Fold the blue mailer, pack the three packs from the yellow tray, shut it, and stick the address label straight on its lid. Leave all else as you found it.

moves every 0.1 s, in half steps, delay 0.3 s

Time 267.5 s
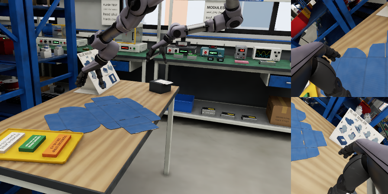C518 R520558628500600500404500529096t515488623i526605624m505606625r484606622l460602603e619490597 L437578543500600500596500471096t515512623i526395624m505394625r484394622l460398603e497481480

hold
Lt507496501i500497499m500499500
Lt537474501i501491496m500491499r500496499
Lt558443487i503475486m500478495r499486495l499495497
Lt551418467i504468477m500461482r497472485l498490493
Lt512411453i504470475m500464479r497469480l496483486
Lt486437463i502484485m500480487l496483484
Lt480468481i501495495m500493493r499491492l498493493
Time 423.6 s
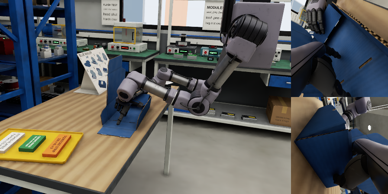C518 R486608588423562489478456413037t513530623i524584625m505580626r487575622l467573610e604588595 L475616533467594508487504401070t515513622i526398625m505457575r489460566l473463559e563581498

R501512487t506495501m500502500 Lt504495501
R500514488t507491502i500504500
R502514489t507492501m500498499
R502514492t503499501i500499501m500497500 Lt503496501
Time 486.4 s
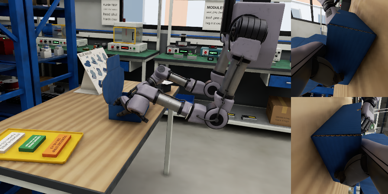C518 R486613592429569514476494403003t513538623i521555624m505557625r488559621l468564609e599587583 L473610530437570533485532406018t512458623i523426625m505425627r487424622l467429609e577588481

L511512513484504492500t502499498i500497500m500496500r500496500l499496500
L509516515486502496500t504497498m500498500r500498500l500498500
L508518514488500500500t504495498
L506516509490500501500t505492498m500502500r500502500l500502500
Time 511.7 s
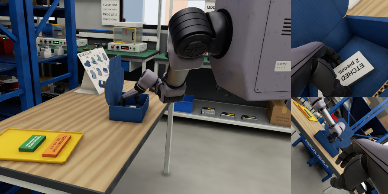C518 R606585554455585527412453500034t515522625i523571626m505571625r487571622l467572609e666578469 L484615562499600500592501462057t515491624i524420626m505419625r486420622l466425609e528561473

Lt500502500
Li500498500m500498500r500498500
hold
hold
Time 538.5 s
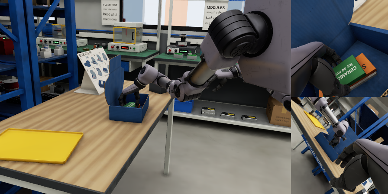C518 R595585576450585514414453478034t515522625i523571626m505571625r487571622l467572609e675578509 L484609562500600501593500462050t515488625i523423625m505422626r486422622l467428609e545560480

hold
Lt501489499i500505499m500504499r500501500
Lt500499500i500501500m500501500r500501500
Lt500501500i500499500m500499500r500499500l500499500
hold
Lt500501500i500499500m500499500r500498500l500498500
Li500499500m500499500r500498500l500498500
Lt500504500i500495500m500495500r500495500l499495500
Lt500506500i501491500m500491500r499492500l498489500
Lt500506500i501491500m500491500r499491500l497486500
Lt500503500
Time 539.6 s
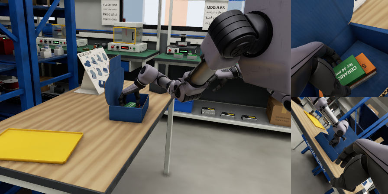C518 R595585576450585514414453478034t515522625i523571626m505571625r487571622l467572609e675578509 L484609562500600500593500462055t515491625i523420626m505420626r486420622l466427609e545560480

Li500498500
Ll500499500
Lt500499500
hold
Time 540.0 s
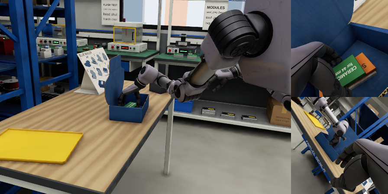C518 R595585576450585514414453478034t515522625i523571626m505571625r487571622l467572609e675578509 L484609562500600500593500462070t515496625i524411626m505411626r485411622l463412609e545560480

L500482500
L500448500
L501420503
L501410503
L499426502
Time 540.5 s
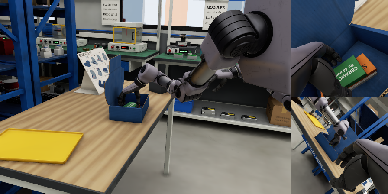C518 R595585576450585514414453478034t515522625i523571626m505571625r487571622l467572609e675578509 L484606562500600500593500462070t515496625i524411626m505411626r485410622l463411609e545560480

L500464500
hold
hold
hold
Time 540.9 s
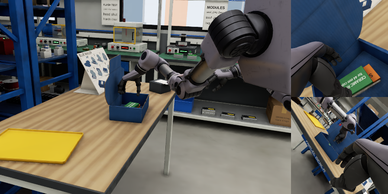C518 R595585576450585514414453478034t515522625i523571626m505571625r487571622l467572609e675578509 L484590562500600501593500462070t515496625i524411626m505411626r485410622l463411609e546558482

R486478515477502507500t500498500i500503500m500503500r500503500l500502500 L509500496509524501500t500504500i500496500m500496500r500496500l499496499
R472456527455504517500t500494500i501506500m500506500r499506500l499506500 L520498491522548502500t500508500i501493500m500492500r499493500l499493497
R467446534445504520500t500491500i501509500m500509500r499509500l498508500 L529498487529556502500t500511500i501490500m500490500r499490500l498492497
R467450531446502519500t500489500i501511500m500511500r499511500l498508500 L534498486529556502500i501492500m500492500l498493497
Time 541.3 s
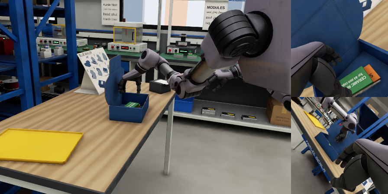C518 R595584576449585513415452479034t515522625i523571626m505571625r487571622l467572609e675578509 L485590562500600501592500460070t515496625i524411626m505411626r485410622l463411609e546558482

R466450533446504519500t500491500i501509500m500509500r499509500l498507500 L543498484531556500500l499494497
R466448533444504519500l499505500 L551498482531556500500
R467452531446504519500l499503500 L560498483531556500500
R467452531446504519500 L567498482532556498500
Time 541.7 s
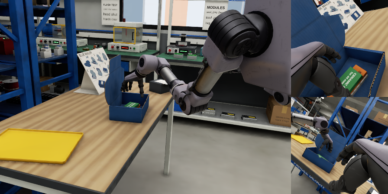C518 R587573582437576481423437504055t515512625i524582626m505582625r486582622l465581609e668572520 L492589560503598521568513428092t514507625i525399626m505400626r484400622l462404606e550570471

R465452530445504520500 L574498482533556499500
R467456527449504518500 L581498482533556499500
R480474518468504511500 L588500483532556498500r500499500
L588500486532556498500
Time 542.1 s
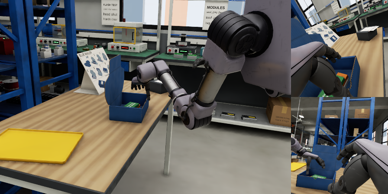C518 R580561588427553456432434533062t515509625i524585626m505585625r486586622l464586609e661566528 L505588557515591539534532412093t515507624i525399626m505399626r484400622l462405606e551579458

L588500491532556498500
L587500492533556499500
L581502498532556501500
L576502502531556500500
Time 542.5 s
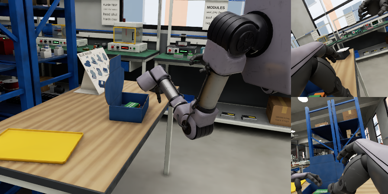C518 R576556591423538448437438547062t515508625i524585626m505585625r486586622l464586609e656563531 L525588554532581549497553415093t515507624i525399626m505399626r484399622l462405606e551584447

L567502509529556502500
L558502512528554503500
L533500508518534502500
hold
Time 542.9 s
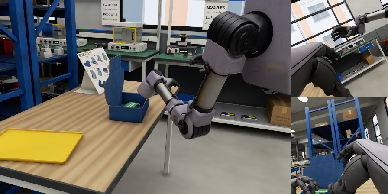C518 R576556591423538448438437547062t515508625i524585626m505585625r486586622l464586609e656563531 L543588554552570549465570437093t515507624i525399626m505399626r484399622l462405606e548584447

R501500498 L501502498
hold
hold
hold
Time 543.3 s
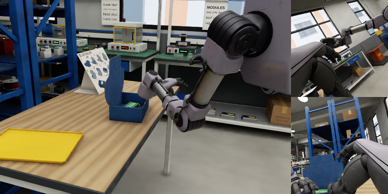C518 R576556591423538449438437547062t515508625i524585626m505585625r486586622l464586609e656563531 L549588555560566545453575453093t515507624i525399626m505399626r484399622l462404606e544580453

R499500502 L500500500500502500500
R498498503
hold
hold
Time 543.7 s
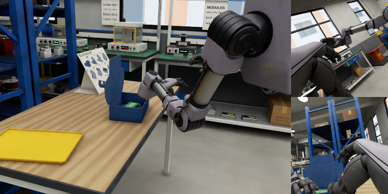C518 R576556591423538449438437547062t515508625i524585626m505585625r486586622l464586609e657563531 L549588555561566545453575453093t515507624i525399626m505399626r484399622l462404606e544580454

hold
L509468482
L516438470
L515454476
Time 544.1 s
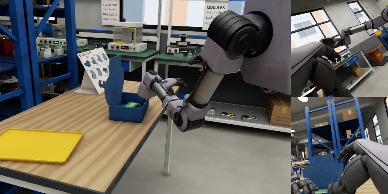C518 R576556591423538448437437547062t515508625i524585626m505585625r486586622l464586609e656563531 L549588555561566545453575454093t515507624i525399626m505399626r484399622l462404606e544580454

L505484491
hold
hold
hold
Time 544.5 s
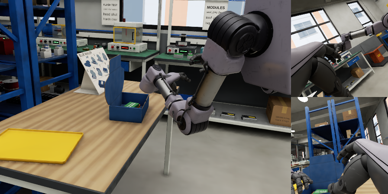C518 R576556591423538448437437547062t515508625i524585626m505585625r486586622l464586609e656563531 L552579551560566545453575454093t515507624i525399626m505399626r484399622l462404606e547582451

B502497505
B506491514
B511483524
B515477534
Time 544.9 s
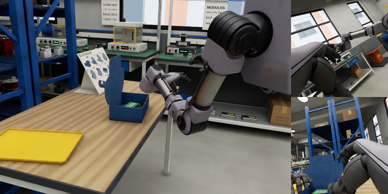C518 R576556591423538448437437547062t515508625i524585626m505585625r486586622l464586609e656563531 L551579551561566545453575454093t515507624i525399626m505399626r484399622l462404606e546582451

B520471543
B524466552
B528461559
B531457566
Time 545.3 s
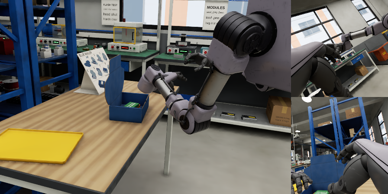C518 R567556596428538442434437541062t515508625i524585626m505585625r486586622l464586609e653563541 L547579554557566549457575450093t515507624i525399626m505399626r484399622l462404606e549582453

B533454571
B535452575
B537450578
B538449580
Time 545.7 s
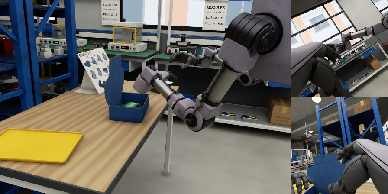C518 R547556604440538430427437528062t515508625i524585626m505585625r486586622l464586609e642563564 L534579559547566559467575443093t515507624i525399626m505399626r484399622l462404606e555582460

B539448581
B538449578
B537449578
L500500500 B536451576
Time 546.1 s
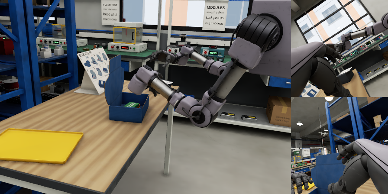C518 R519556609458538418423437510062t515508625i524585626m505585625r486586622l464586609e621562592 L518579562531566569481575437093t515507624i525399626m505399626r484399622l462404606e561582470

B534454572
B530459563
B527462558
B522468549
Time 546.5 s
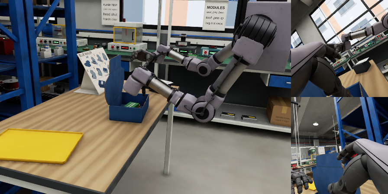C518 R492555607478538410422437492062t515508625i524585626m505585625r486586622l464586609e595562615 L501579561515566574496575434093t515507624i525399626m505399626r484399622l462404606e564582482

B518473541
B514479532
B510485522
B505492512
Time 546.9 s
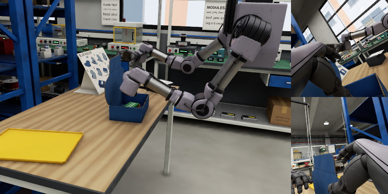C518 R473555602493538408425437479062t515508625i524585626m505585625r486586622l464586609e571562627 L489579558502566575507575434093t515507624i525399626m505399626r484399622l462404606e565582491

hold
hold
hold
hold
